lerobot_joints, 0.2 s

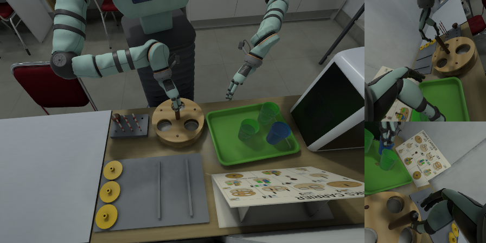R joints 51 37 -72 117 53 -104 116, 404 -55 196, 0 0 -100, 100 8 0, 36, tips 16 13 104, 20 61 106, 5 61 105. L joints 34 60 -45 107 91 -60 -3, 433 197 204, 0 0 -100, -49 87 0, 81, tips 13 10 103, 18 -89 104, 3 -89 105. Torso joints 344. Base. Camera 829 -149 756, -51 14 -85, 34 94 -4
{"right_j1.pos": 51.5, "right_j2.pos": 36.6, "right_j3.pos": -72.0, "right_j4.pos": 117.2, "right_j5.pos": 52.5, "right_j6.pos": -103.6, "right_j7.pos": 115.6, "right_grip.pos": 44, "right_thumb_x.pos": 15.9, "right_thumb_y.pos": 12.9, "right_thumb_z.pos": 104.4, "right_index_x.pos": 19.6, "right_index_y.pos": 61.1, "right_index_z.pos": 105.6, "right_middle_x.pos": 5.1, "right_middle_y.pos": 61.4, "right_middle_z.pos": 105.4, "left_j1.pos": 34.3, "left_j2.pos": 59.7, "left_j3.pos": -45.0, "left_j4.pos": 106.9, "left_j5.pos": 91.3, "left_j6.pos": -59.9, "left_j7.pos": -2.5, "left_grip.pos": 100, "left_thumb_x.pos": 12.7, "left_thumb_y.pos": 10.3, "left_thumb_z.pos": 103.3, "left_index_x.pos": 17.8, "left_index_y.pos": -89.0, "left_index_z.pos": 104.3, "left_middle_x.pos": 3.4, "left_middle_y.pos": -89.5, "left_middle_z.pos": 105.3, "t1.pos": 343.6, "forward.pos": 0.0, "left.pos": 0.0, "turn_left.pos": 0.0}

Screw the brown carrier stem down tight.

{"right_j1.pos": 52.7, "right_j2.pos": 38.3, "right_j3.pos": -69.8, "right_j4.pos": 120.6, "right_j5.pos": 57.0, "right_j6.pos": -107.1, "right_j7.pos": 116.6, "right_grip.pos": 44, "right_thumb_x.pos": 15.0, "right_thumb_y.pos": 13.9, "right_thumb_z.pos": 104.3, "right_index_x.pos": 19.5, "right_index_y.pos": 64.6, "right_index_z.pos": 105.6, "right_middle_x.pos": 5.1, "right_middle_y.pos": 64.4, "right_middle_z.pos": 105.4, "left_j1.pos": 34.2, "left_j2.pos": 59.6, "left_j3.pos": -45.0, "left_j4.pos": 106.9, "left_j5.pos": 91.2, "left_j6.pos": -59.9, "left_j7.pos": -2.5, "left_grip.pos": 100, "left_thumb_x.pos": 12.7, "left_thumb_y.pos": 10.2, "left_thumb_z.pos": 103.3, "left_index_x.pos": 17.8, "left_index_y.pos": -89.0, "left_index_z.pos": 104.3, "left_middle_x.pos": 3.5, "left_middle_y.pos": -89.4, "left_middle_z.pos": 105.3, "t1.pos": 343.7, "forward.pos": 0.0, "left.pos": -0.1, "turn_left.pos": 0.0}
